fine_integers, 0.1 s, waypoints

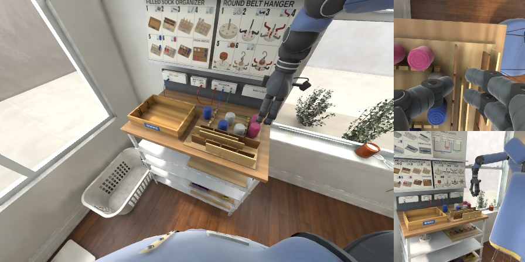R 530 -267 206, -6 3 -100, -92 39 6, 13, tips 0 -19 177, 15 17 178, -15 17 178. Camera 134 -7 548, 68 0 -73, 0 -100 0
53011,-26712,20593,17134,-25935,-805,1294,0,-1864,17659,1517,1679,17808,-1517,1680,17808

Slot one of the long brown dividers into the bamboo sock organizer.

53096,-26758,13424,16252,-26600,-765,1295,0,-1836,17674,1517,1673,17813,-1517,1673,17813
